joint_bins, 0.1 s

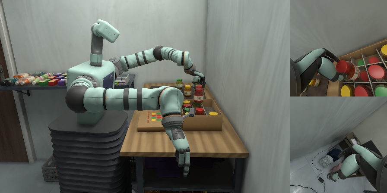R joints 74 91 -64 81 94 -99 113, 531 -586 141, 0 1 -100, 33 -94 -1, 38, tips 12 5 104, 13 73 105, 5 37 62. L joints 109 41 -81 83 107 -116 137, 609 94 180, 0 0 -100, -82 -58 0, 24, tips 12 -15 104, 12 -65 105, 5 -38 53. Torso joints 211. Base. Camera 543 -1170 546, -18 93 -31, 98 17 -4

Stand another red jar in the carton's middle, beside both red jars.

128 128 128 128 128 128 128 122 128 128 128 128 128 128 128 128 128 128 127 128 127 128 128 128 27 128 128 128 128 128 128 128 128 128 128 128 128 128
